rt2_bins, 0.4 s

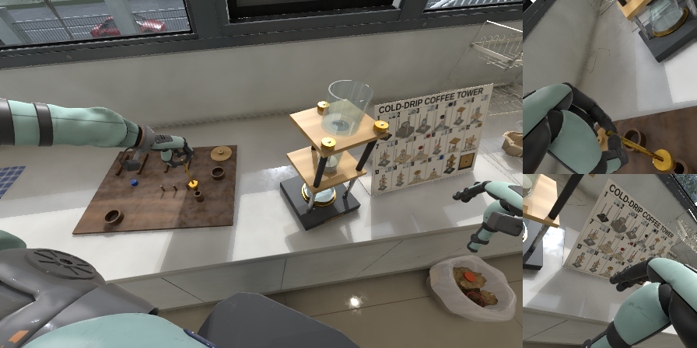R 398 -226 1054, 0 0 -100, 100 0 0, 81, tips 13 -10 103, 18 89 104, 3 90 105. L 394 394 972, 5 -3 -100, -87 48 -6, 0, tips 15 -30 90, 16 -44 92, 6 -37 54. Base. Head 22 45. Camera 122 31 1384, 58 27 -77, 37 -93 -4

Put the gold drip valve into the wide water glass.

0 128 128 128 128 128 128 0 128 128 128 128 128 128 128 128 128 142 94 183 127 127 110 255 128 128 128 128 128 128 128 128 128 128 128 128 128 128
